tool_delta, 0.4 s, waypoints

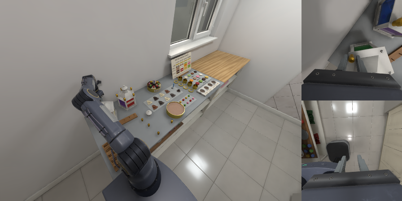R 453 482 -85, 0 100 0, 68 0 -73, 35. L -450 643 615, -3 100 3, 96 3 -27, 27. Base. Head 47 46. Camera 796, 0 72 69, 100 0 0

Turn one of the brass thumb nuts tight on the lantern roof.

R500500500500500500500 L500500500500501391500 B500500500 E499500
